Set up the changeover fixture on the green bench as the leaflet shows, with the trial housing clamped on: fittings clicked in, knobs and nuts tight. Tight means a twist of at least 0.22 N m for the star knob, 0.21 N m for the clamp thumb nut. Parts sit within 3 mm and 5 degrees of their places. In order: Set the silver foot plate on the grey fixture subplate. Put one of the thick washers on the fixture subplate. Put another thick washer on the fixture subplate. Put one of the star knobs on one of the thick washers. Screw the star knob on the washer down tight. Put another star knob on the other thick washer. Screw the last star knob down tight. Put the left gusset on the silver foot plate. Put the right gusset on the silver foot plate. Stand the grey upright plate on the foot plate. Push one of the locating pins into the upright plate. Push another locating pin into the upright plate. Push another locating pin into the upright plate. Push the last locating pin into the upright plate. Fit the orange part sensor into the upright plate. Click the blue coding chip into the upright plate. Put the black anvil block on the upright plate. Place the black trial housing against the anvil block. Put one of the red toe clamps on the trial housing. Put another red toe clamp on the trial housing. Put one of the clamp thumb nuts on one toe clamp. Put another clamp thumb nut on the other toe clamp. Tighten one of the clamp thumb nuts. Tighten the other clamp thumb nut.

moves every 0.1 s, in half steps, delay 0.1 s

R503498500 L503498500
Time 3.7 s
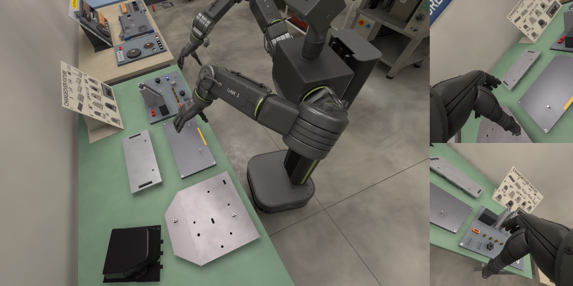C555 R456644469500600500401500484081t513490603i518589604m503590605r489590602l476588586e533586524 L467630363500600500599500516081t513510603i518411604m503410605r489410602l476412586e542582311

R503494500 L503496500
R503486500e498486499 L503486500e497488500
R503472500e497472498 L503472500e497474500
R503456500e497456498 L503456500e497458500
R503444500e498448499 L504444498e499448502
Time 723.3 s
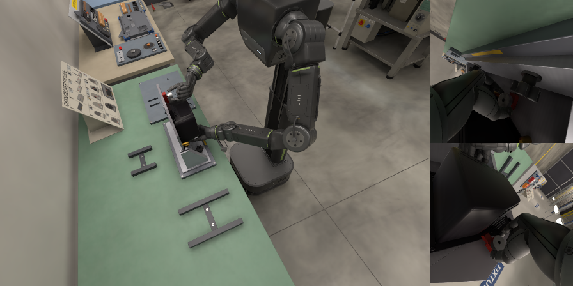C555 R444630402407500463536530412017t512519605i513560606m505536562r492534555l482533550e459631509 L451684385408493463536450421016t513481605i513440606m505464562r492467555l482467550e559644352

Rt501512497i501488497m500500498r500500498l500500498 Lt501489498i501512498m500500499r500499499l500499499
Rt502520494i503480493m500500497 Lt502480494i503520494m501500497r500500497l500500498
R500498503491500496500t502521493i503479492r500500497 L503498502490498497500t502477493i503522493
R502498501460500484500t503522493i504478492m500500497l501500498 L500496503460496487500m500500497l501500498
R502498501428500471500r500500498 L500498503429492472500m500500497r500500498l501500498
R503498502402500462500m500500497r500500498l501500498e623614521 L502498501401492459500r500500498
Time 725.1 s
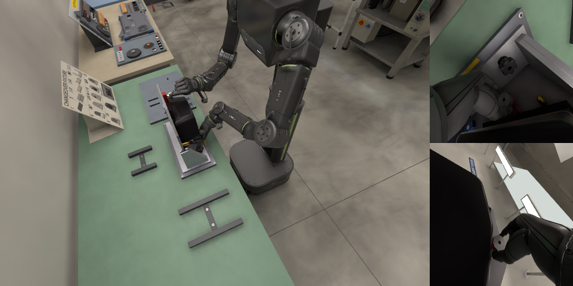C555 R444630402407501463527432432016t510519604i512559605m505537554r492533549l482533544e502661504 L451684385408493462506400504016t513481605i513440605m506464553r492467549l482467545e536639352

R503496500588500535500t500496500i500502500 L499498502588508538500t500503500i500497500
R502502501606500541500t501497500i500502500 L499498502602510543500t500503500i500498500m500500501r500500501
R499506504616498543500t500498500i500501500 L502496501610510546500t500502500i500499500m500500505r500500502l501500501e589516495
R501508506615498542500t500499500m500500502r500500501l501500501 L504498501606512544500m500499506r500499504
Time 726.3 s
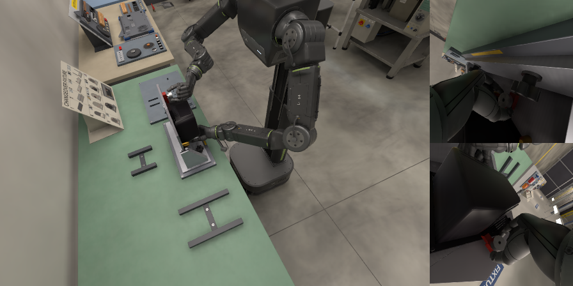C555 R444630402407500462536530412021t512516604i513562605m505536562r492534554l482533549e459631509 L451684385408492463536450421021t513484604i513438605m506463562r492467555l482467550e559644352

Rt500504500i500496500 Lt499495500i500504500
Rt500504499 Lt500495499i501506499
Rt501512497i502489497m500500498r500500498l501500498 Lt501487496i502514496m500500498r500499498l500500498
Rt502520494i503481494m500500497 Lt502479494i503521493m500500497r500500497l501500498
Rt502521494i503480494r500500497 Lt502479494
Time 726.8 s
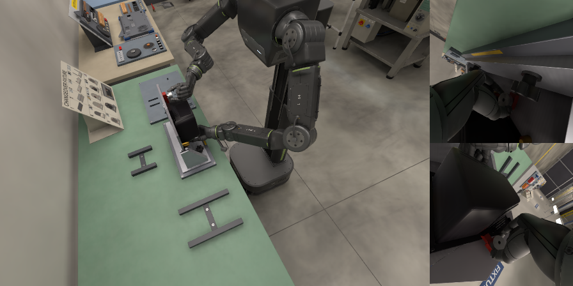C555 R444630402407500462536530412015t513520604i513558605m505536562r492534555l482533550e459631509 L451684385408492463536450421014t513479604i513442605m506463561r492466555l482467550e559644352

R503498502496500499500t502522493i503480493m500500497l501500498 L502498501497500498500t502479493i503521492m500500497r500500498l501500498
R503498502471500489500m500500497r500500498 L500496503471496489500t502479493r500500498
R502498501437500475500i502480493r500500498l500500498e560566526 L500498503439494476500i502521493m500500497r500500498l500500498
R502498501408500464500m500500497r500500498l500500498 L502500501408492464500r500500498l500500498
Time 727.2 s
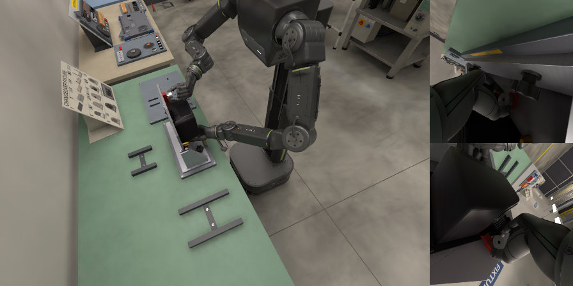C555 R444630402407500462537526411013t513521604i514557605m506537558r492534552l483533547e460632510 L451684385408492462536447423013t514479604i514443605m506463558r492466552l483467547e558643351

R503496502391500457500 L503502500390492454500
R505498503394500459500m500500498r500500498l500500498 L504500501392492452500t499479493m500500498r500500498l500500498
R505500503407500466500e709616447 L504500501405492457500
R504508505423502470500i502483494m500501498r500501498l500501498e665574443 L504498501418492464500t498481494i503519494m500500498r500499498l500499498
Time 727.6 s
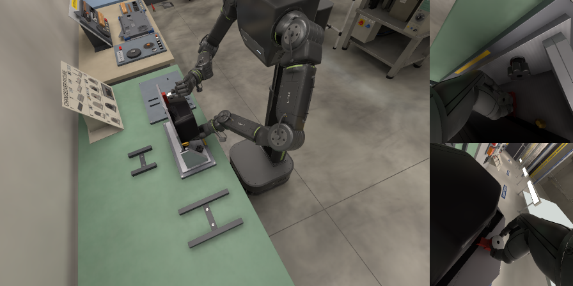C555 R444629402407501462535466413014t514519604i513555604m506537555r492534550l482533545e481651511 L451684385408491463523409466013t515479604i512443605m506463555r492467550l482467545e545638348

R503508502437502475500t500522494i502485495e585534463 L502498501432494471500t498484495i503516495m500499498
R503504502458500483500t501520494e526510481 L502498501455496480500t498486496i502515496
Rt502513497i502489497 Lt500491498i502510498
R503500502t503502500i500496499m500500501 L502500504492498497500t500498500i500502500m500501501
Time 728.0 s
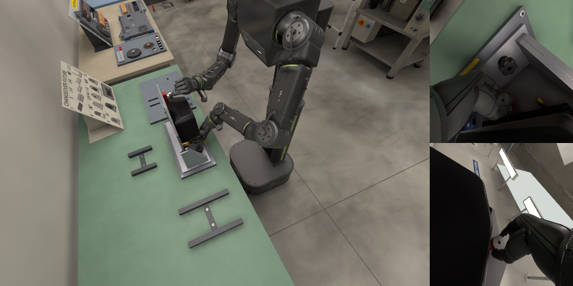C555 R444630402407501463526431433014t510521604i513557605m506537553r492534548l482534543e501660505 L451684385407493463506400506014t513479604i512442605m506462553r492466548l482466543e535639352

R504500501503500502500t503498500i500499500 L505498503505498503500t501500500i500499500
R504500501526502511500t503497500i500499500e505500503 L503498502528500512500t500501500i500499500
R503496502548500522500t502497500i500500499e465486522 L503498502551504521500t500501500i500498500
R504494501565500529500t500497500i500501500 L502498501568506529500t500502500i500498500
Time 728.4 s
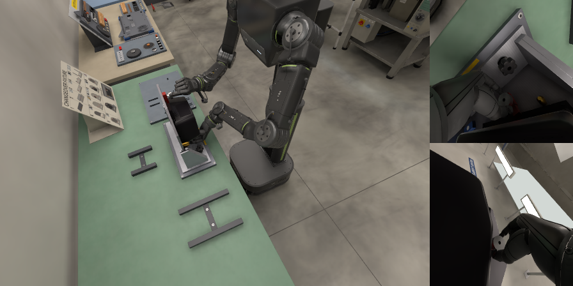C555 R444630402407501463527431432017t513519604i512559605m506537554r492534548l482534543e501660505 L451684385408493462506400505016t514481605i512441605m506463554r492466548l482466543e536639352

R504494501585498536500t500497500i500502500 L502498501587508537500t501503500i500497500
R502500501603500541500i500501500 L502498501602510543500
R499506504616500543500 L502498501611510544500t499502500i500499500m500500504r500502502l500502502e587514491
R499508504616500543500 L504498501608512545500m500500505r500501505l500501504
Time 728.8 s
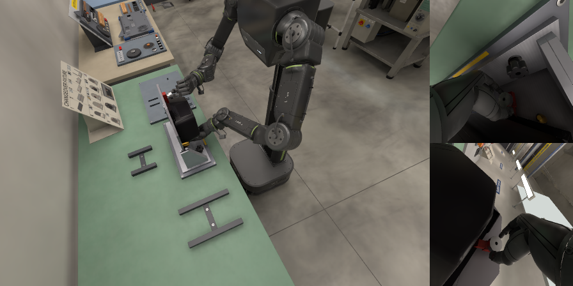C555 R445628401407498463536471411021t513515604i512560605m506537554r492534548l482534543e480650511 L451684386408492461525412460020t514483605i512438605m506463554r492466548l482466543e546638348

R501506506588498531500i500501500m500499502r500500502l500499502 L506502499581510531500m500500505
R499502504552498517500m500499505r500499504l500499503 Lt499500500m500500505
Rt499501500i500502500m500499506r500499503 L506504499r500500502l500500501
Rm500500505l500500504 L502502501505502503500l500500501
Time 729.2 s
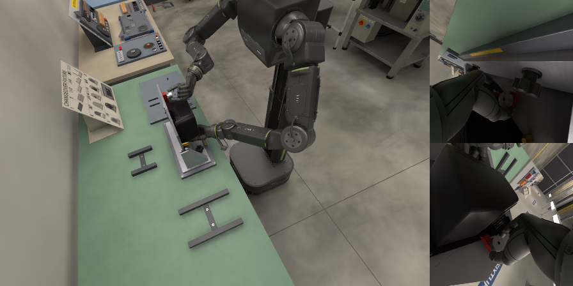C555 R444630402407499462536528411021t513515604i512561605m506537556r492534550l482533545e460632510 L451684385408493462536448422021t513484605i512437605m506464560r492467552l482467547e558643351

Rm500500504r500500502 Lr500499503l500500503
R502500501500500500500t500501500r500500504l500500503 Lt500498500i501502500
Rt500505500i500497500 Lt500494500i501506500
hold
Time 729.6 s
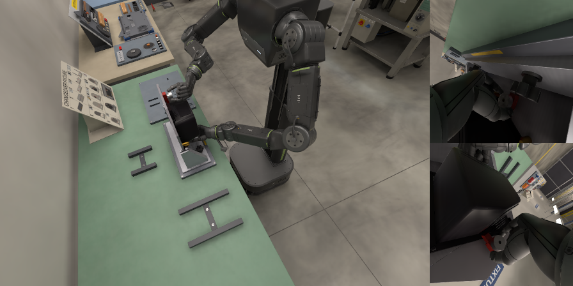C555 R444630402407500462536530412020t513516604i512562605m506536562r492533553l482533549e459631509 L451684385408492462536450421021t513484605i512438605m506464562r492466555l482467549e559644352

Lt500496499i500504499
Rt500499500i500497500 L502498501t501489497i501511497m500500499r500500498l501500499
Rt500506499i501495500 Lt501481494i502518494m500500497l501500498
R502498501t501514496i502487497m500500498r500500498l501500498 Lt502478493i503520493r500500497
Rt502522494i503480494m500500497 Lt502478493i503521493m500500497l501500498
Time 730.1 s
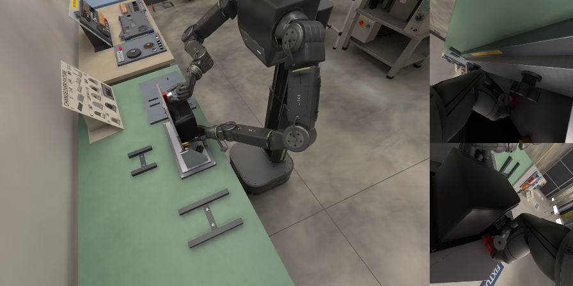C555 R444630402407500462536530412016t513519604i512559605m506536562r492533555l482533550e459631509 L451684385408492462536450421014t513479604i513443605m506463561r492466554l482467549e559644352

R502498501498500499500r500500497 L503498502497500498500m500500497r499500498l500500498
R502498501471500489500t502522493i503480493m500500497l500500498 L500496503473498490500r499500498l500500498
R502498501437500475500m500500497r500500498 L500496503439494476500m500500497r500500498l500500498
R503496502406500463500r500500498l500500498e610606522 L500498503408492464500
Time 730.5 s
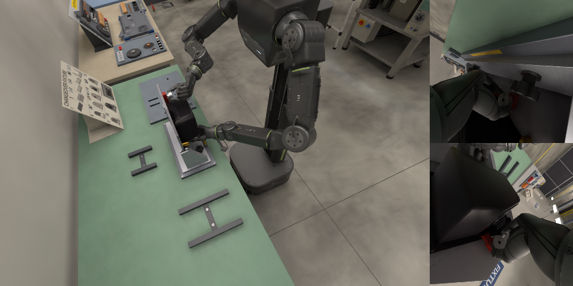C555 R444630402407500462536526411013t513521604i513557605m506536559r492533553l482533548e460632510 L451684385408492462536447423013t513479604i512443605m506463557r492466552l482467547e558643351

R504496501391500457500m500500497r500500498l501501498 L503500502390490454500t499479493m500500498r500500498l500500498
R506498502394500459500 L504500501393492454500
R505500503408500467500i503482494m500500497r500500498l500501498e710614446 L504500501407492458500t498479493m500499498r500500498l500499498
R504504505426502472500e680578437 L504500501422494464500
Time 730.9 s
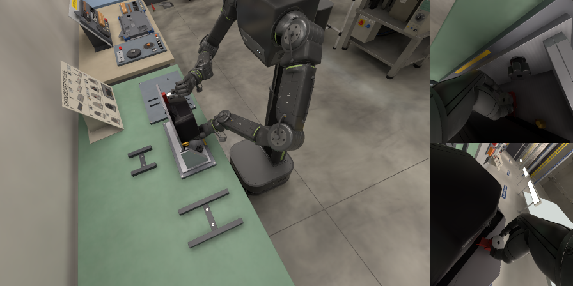C555 R444629402407501462535466413014t514520604i513555604m506536555r492533550l483534545e481652511 L451684385408491462523409465013t515479604i512443605m506463554r492466549l482467545e544638348

R505506503437502475500e599536457 L504498501432494471500t497481494i503519494r500499499
R503504502456500483500t500524492i501483494m500501499r499501499l500501499 L503498502452496481500t498482495i503518495l500499499
L500498503474496489500t499484495i503517495r500499499
Rt506522493m500501499 Lt500486496i503515496
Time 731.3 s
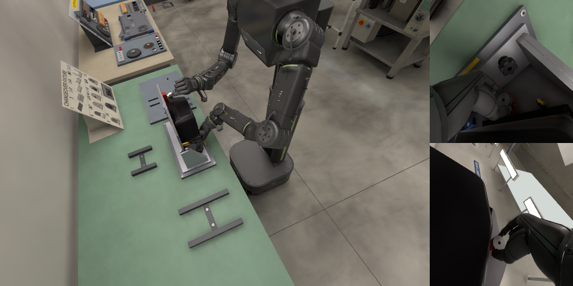C555 R444630402407501463527431432013t510521604i514557605m506537553r492534549l482534544e502661504 L451684385407492463506400505014t512479604i512442605m506462553r492465548l482466543e535638352

R503498502496500499500 Lt500487497i502512497r500499499
Rt506521494i503482494r500501499 Lt500488497
Lt500486496i502514496
Rt504520494i503483495r500501499 L502498501499500502500t500485496
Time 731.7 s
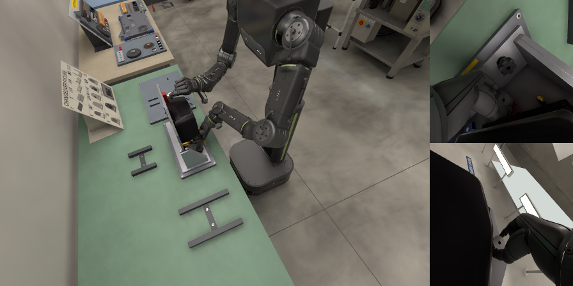C555 R444630402407500462526428436014t512521604i513557605m506537552r491534548l482535543e501660504 L451684385408493462504400509014t512479604i513443605m506462553r492464547l482465543e534639353

Rt503519494i502484495r500501499 Lt500484495i502516495
Lt501481494i503519493
Lt501480494i503520493
Rt502510498i501491498 L503498502t500489497i501511497
Rt501501500i501499500 L505498503t500499500i499501500
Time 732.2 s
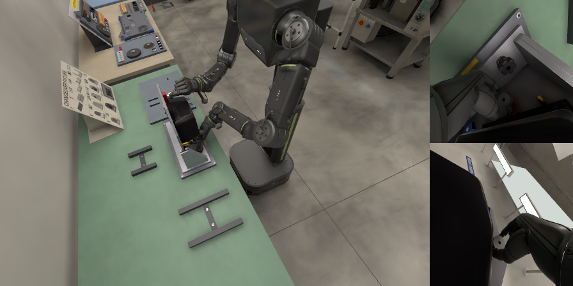C555 R444630402407500462526428436014t512521604i513557605m506537552r492536547l482535543e501660504 L451684385408493463504401509014t512479604i514443605m506462553r492464547l482465543e534639353

R503500502510500503500t500499500i500501500 L505498503509500504500t500501500i499499500
R503498502531500512500t500499500i500501500e508502503 L505498503531502512500t500502500i500499500
R503496502549500520500t500498500i500502500e450484528 L503498502551504521500t500502500i500498500
R504494501565500529500t501497500i501502500 L503500502566506527500t500502500i500498500
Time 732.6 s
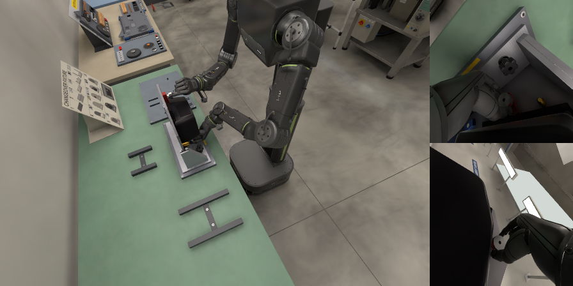C555 R444630402407501463528435429017t512519604i513560605m506537552r492536547l482535543e502661504 L451684385408493462508400500017t512481604i513440605m506462553r492464547l482465543e536639352

R503496500583498535500t500497500 L502500501583508535500t500502500i500498500
R500502503603500541500t500499499i500501500 L500498500600510542500t500502500i500499500m500500501r500500501l500500501
R499506504615500542500i500499500 L502498501610510546500m500501504r500500503l500501503e587514491
R501508506615500542500 L504496501610512546500m500502506r500501503l501502503
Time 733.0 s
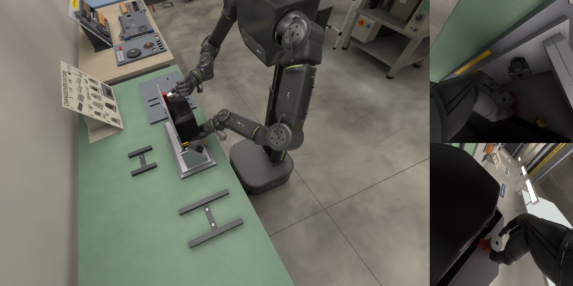C555 R444629402407498463537480409021t512515604i513561605m506537552r492536547l482535543e479650511 L451684385408492461527416453020t512483604i513438605m506462553r492464548l482465543e545638348

R501506506588498531500i499500500m500499503r500500501l500499501 L507502500581510531500m500501506r500502505l500501504
R500502503552498517500t500500501m500499506r500498505l500500503 L508506499m499500505r500500503
Ri500502500m500499507r500499504l500499503 Lr500500503l500500502
Rl501498503 L500500500503502502500m500499502
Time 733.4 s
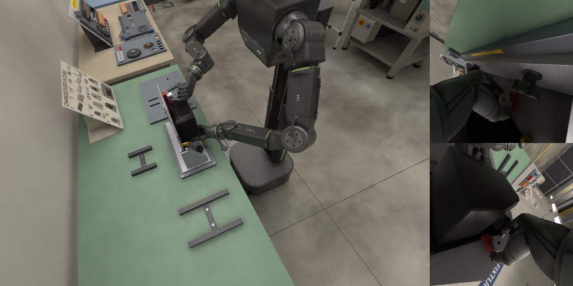C555 R444630402407500462536529411021t512515604i512561605m506536557r492534550l482535545e460632510 L451684385408493462536449422020t512484604i513438605m505464561r492466552l482467547e558643350

Rt500501500i500501500m500500504r500499503l501498503 Lr500501503l501501503
R500498503500500500500t500502500i500499500m500500503r500499505l500499504 L500498503t501498500i500502500m500500501
Rt500506500i500496500l500500503 Lt501495500i500505500
Ri500496500 Lt500495500
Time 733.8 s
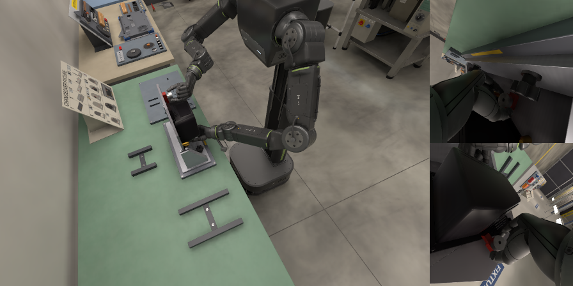C555 R444630402407500462536530412020t512517605i513562605m506536562r492533554l482533549e459631509 L451684385408493463536450421019t512483604i513439605m505463562r492466555l482468550e558643351

Rt500502500i500498500 Lt500498500i500502500
Rt500506499i500494499r500501499 Lt501491498i501509498m500500499r500500499l500499499
Rt501514496i502486496m500500498r500500498l500500498 Lt501483495i502517495m500500497r500500497l500500498
R502500501498500499500t502522493i503479493m500500497r500500497 Lt502478493i503521492
R503498502471500489500i503479493l501500498 L499496502473498490500m500500497l501500498
R504498501437500475500t502522493i503479493m500500497r500500498l501501498 L500496503439494476500t503478493i503521493m500500497r500500498l501500498
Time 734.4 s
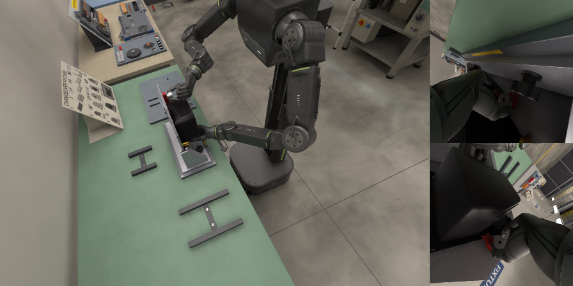C555 R444630402407500462536529411013t513522604i513558605m506536560r492534553l482533548e459631509 L451684385408492463536449422013t512479604i514443605m505464560r492466553l482468549e558643351

R504498501406500463500m500500497r500500498e609606523 L502498501408492464500t502478493i502521493r500500498
R504496501390500458500r500500498l500500498 L503502500390490454500m500500497r500500498l500500498
R505498503393500461500m500500497r500500498l500500498 L503502500392492452500t499479493r499500498l500500498
R505500503408500467500i502482494r500500498 L504500501405492457500
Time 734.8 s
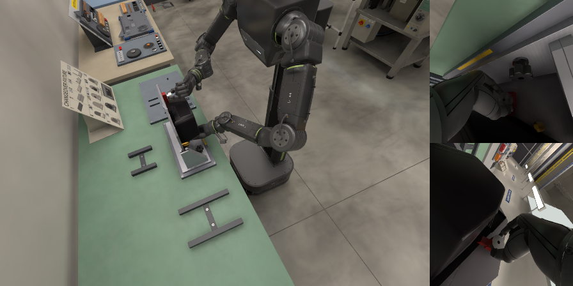C555 R444629402407501463536474410013t513520605i514556605m506536557r492534551l482534546e473645512 L451684385408491462526413458013t515479604i512443605m505463556r492466551l483467546e548638347

R504506505425500471500t501522493i501484495m500500497r500500498l500500498e675578440 L504498501419494465500t498479493i503520493m500500498r500500498l500500498
R503508502437500475500t500519494i500487496m500501498r500501498e591534459 L503498500432494471500t498482494i503518494r500499498
R504504501457500482500t500518495i500488496l500501498e527508482 L502498501452494481500t498483495i503517495m500499498l500499499
R503500502t502512497i502490497l500501499 L500498503475496490500t499488497i502513497
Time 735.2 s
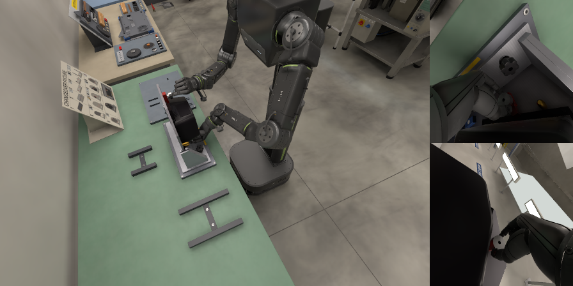C555 R444630402407501463528433431013t511521604i512557605m506537553r492534549l482534544e501661505 L451684385407492463507400502013t513479604i512442605m505463554r492466549l482467544e537638351

Rt502503499i501496499r500499500l500500501 L502498504t501496499i501505499m500500501r500501500
R505498503500500500500t502499500i501499500m500499501r500499501 L505498503502500501500t501500500i500499500r500501501l500501501
R506500502523502509500t502498500i501500500e506504502 L503498502523502509500t501501500i500499500
R503496502545500520500t502498500i501501500e462488522 L503500502546504518500t500501500i500499500
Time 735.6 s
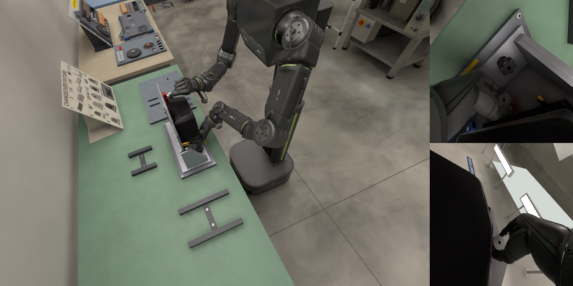C555 R444630402407501462526429435016t511520604i513559605m506537554r492533549l482534545e501660504 L451684385408493463505400508016t514480604i512441605m505463554r492467549l482467544e534638353

R504494501564500528500t501497500i500501500 L503500502565504526500t500502500i500498500
R503494500581498535500t500496500i500502500e330416556 L502500501583506535500t500503500i500497500
R502500501600498539500t500497500i500501500 L502498501600508542500i500498500
R499506504614500544500 L502496501610510546500t500502500m500500503r500500502l500500501
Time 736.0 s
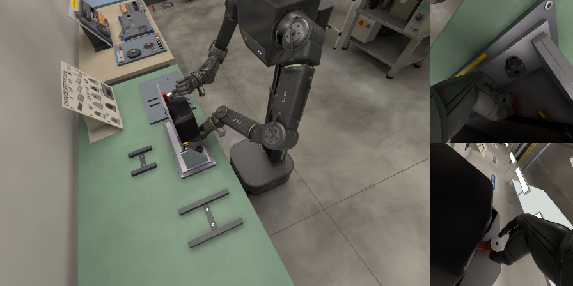C555 R445628401407499463535461415021t513515604i514561605m506536554r492533549l482534545e489656509 L451684386408492461520407470019t514483604i512438605m505463555r492467549l482468545e541638349

R500508507618500545500 L504496501611512547500t499501500m500500505l500500502e597532512
R501506506595500536500i500501500m500500503r500500502l500500501 L507502500588512535500m500500505r500499504l501500502
R500502503559498520500t499501500i499501500m500500505r500500503l500499503 L508506499m500500504
Rm500500505 L506506499521506508500m500500503r500499503l500500501
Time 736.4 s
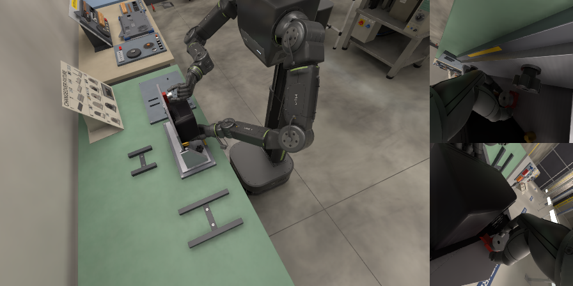C555 R444630402407499463536524410021t513515604i514561605m506536556r492533550l482534545e461634511 L451683385408492461536445424021t513484604i512438605m505463559r492466552l482468547e555641349

Ri499501500m499501505l501499503 L502502501506502502500r500500502l500500501
Rt500501500r500500502 Ll500500501
Ri499500500r500500503l500500502 Lt500499500m500500501r500500501l500500503
Rt500505500i500495500m500500501 Lt500495500i501505500
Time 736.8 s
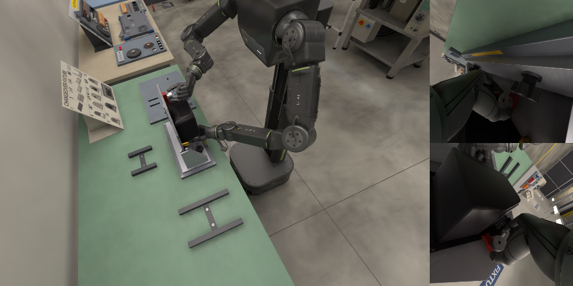C555 R444630402407500462536531412021t512516604i513562605m505537561r492533553l482532549e458630509 L451684385408493462536450421021t513484605i512437605m505464562r492466555l482468548e558643351

Ri500495500
Rt500505500i500495500 Lt500495500i500505500
Rt500501500 Lt500497499i500503499l500500499
Rt501510498i501490498m500500499r500501499l501500499 Lt501488497i501511497m500500498r500500498l501499498
Rt502518495i503482494m500500497r500500498l501500498 Lt502480494i503518494m500500497
Rt502522493i503479492r500500497 Lt502479493i503520493r500500498l501500498
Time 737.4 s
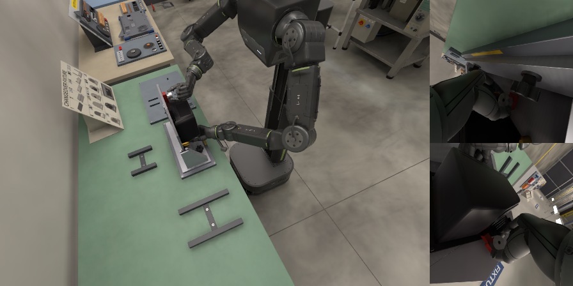C555 R444630402407500462536530412014t513520604i513557605m505536561r492534554l482533549e458630509 L451684385408493462536450421014t513479604i513443605m505464561r492466554l482467549e558643351

Rt502522493i503478492m500500497l501500498 Lt502478493i503520493m500500497r500500498l500500498
R502498504479500492500t502522493m500500497r500500498l500500498 L500496503479498492500m500500497r500500498l500500498
R502498504445500478500r500500498 L500496503445494481500r500500498l500500498
R502498501412500465500m500500497r500500498l500500498 L500498503414492466500m500500497r500500498l500500498
R503496502391500457500t501520494i503481494r500500498 L502500501392492455500
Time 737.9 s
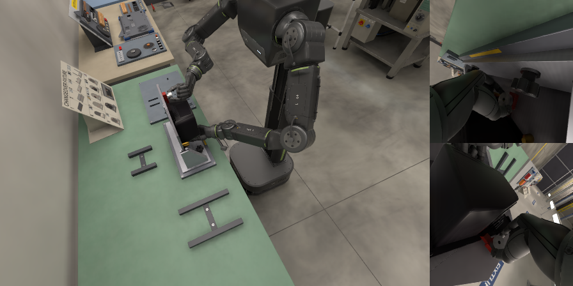C555 R444630402407500462537519409013t513521604i512556605m505537557r492533551l482533546e461634511 L451684385408492462535441427013t514478604i514443605m505464557r492466551l482467546e556641349

R505498503390500458500t501518495i503483495m500500498r500500498l500501498e692640479 L503502500390492451500m500500498r500500498l500499498
R505500503402500465500t499516496i502487496m500501498 L504500501401492457500
R504506505419502469500t498514497i502490498r499501498e677584441 L504500501413492463500m500499498r500499498
R502508504434502473500t498512497i501494498l500501499e598540459 L503498502427492468500
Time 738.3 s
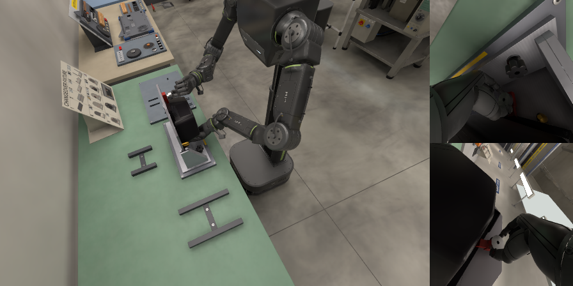C555 R444629402408500462534455418015t515519605i513555605m505537554r492533549l482534544e488655509 L451684385408492463518405476013t514479604i514443605m505464555r492466549l482466544e542637348

R503506502454500482500t499510498i501494499e532512479 L502498501451494480500
Rt501506499i500495499 L500498503474496489500t501485496i501515496l500499499
R503498502t502501500i500497500 L503500502t501496499i500504499l500499500
R503498502502500501500t502498501i500499500r500500501l500499501 L503498502503500502500t500501500i500499500m500500501l500500501
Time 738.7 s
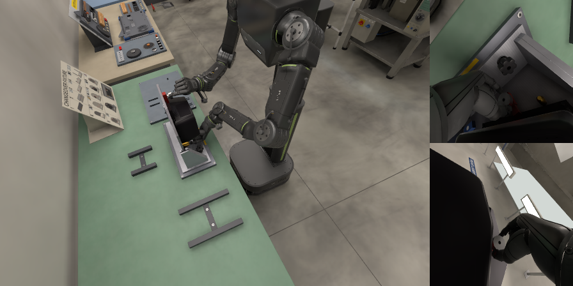C555 R444630402407500462527429435015t510521604i513558606m505538553r491534548l482534543e500660504 L451684385408493463505400508014t513479604i514443605m505463553r492465548l482466544e534638353

R503500502526502509500t502497500e504500505 L504498501526502511500t500501500l500501501
R503498502548502519500t502497500i500500499e468488521 L503498502549504520500t500501500i501498500
R504494501565500529500t501497500i500501500 L503498502566506527500t500502500i500498500
R504494501583498535500t501496500i501503500 L502500501585508536500
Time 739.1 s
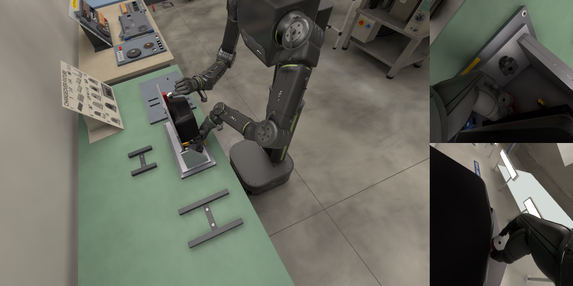C555 R444630402407501463528437428018t512518605i513559606m505538553r491534549l482534544e500660505 L451684385408492462509400498017t513481604i514440605m505463554r492465548l482466544e537638351

R502500501601498540500t500498500m500500501 L502498501600508542500i500499500
R499506504615500542500t500499500i500502500 L502498501611510544500t500502500m500501503r500501502l500500501e586512490
R499508504616500543500t500501500m500499503r500500502l501500501 L503498502611512544500i499500500m500500505r500501504
R501506506592500533500m500500505r500500504l500500503 L507502500584512533500t499501500m500501506r500501503l501502503
